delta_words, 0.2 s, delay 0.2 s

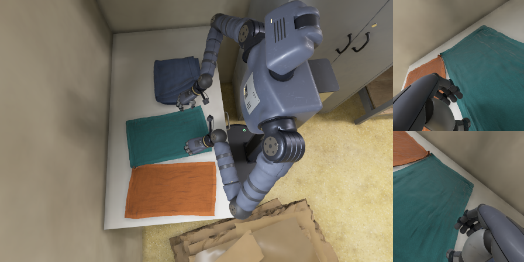R -78 1139 539, -1 99 -11, -98 -3 -20, 39, tips 15 20 124, 21 74 125, 4 73 125, -12 74 122, -27 76 109. L -34 1139 320, -5 99 9, 98 3 18, 38, tips 15 -20 125, 21 -73 125, 4 -74 125, -12 -74 122, -28 -76 109. Base. Camera 2025, -2 94 33, 100 2 0

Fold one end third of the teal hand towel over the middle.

R right 41 down 23 away 8 tipaway 1 ccw 1 open 1t500500500i500499500r499499500l500500500 L right 44 down 23 away 16 tipnear 2 cw 1 open 1t500500500i500500500r500500500l500501500 B500500500
